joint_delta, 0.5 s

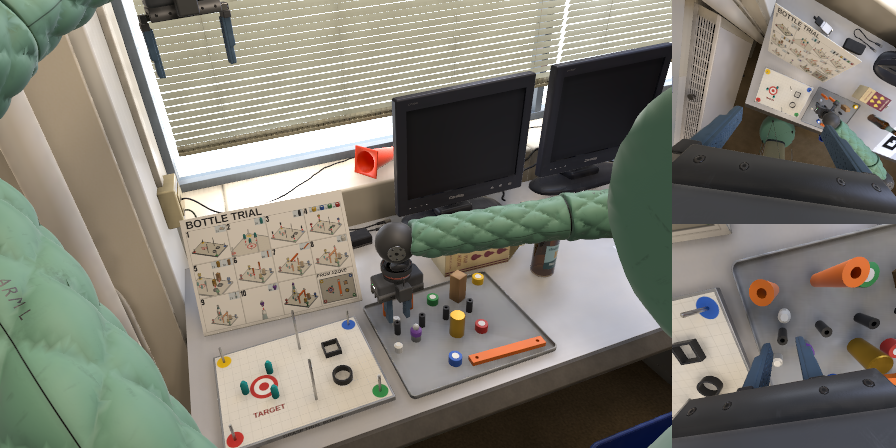R joints 70 44 -86 103 73 -83 68, 752 -185 802, 0 0 -100, -14 -99 0, 33. L joints 119 23 -96 66 -68 106 -135, 897 104 1414, 0 0 -100, 0 -100 0, 110. Torso joints 680. Base. Camera 67 251 1585, 77 -34 -54, -46 -88 -10

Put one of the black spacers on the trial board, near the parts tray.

R500498500500500499502500 B500500500
